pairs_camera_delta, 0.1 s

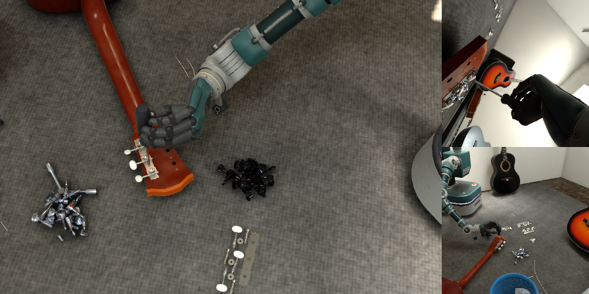R -132 -26 954, -94 27 -19, 33 74 -59, 19, tips 5 28 123, 22 61 125, 4 63 126, -13 64 123, -27 63 109. Camera 1004, 8 -46 -88

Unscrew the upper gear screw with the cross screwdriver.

position x=+1 y=+2 z=-1 rotation rx=+0.0 ry=+9.7 rz=+12.1 grip=-15 thumb thumb_x=+5 thumb_y=+22 thumb_z=-7 index index_x=-1 index_y=-11 index_z=-4 middle middle_x=+0 middle_y=-7 middle_z=-3 ring ring_x=+0 ring_y=-4 ring_z=-1
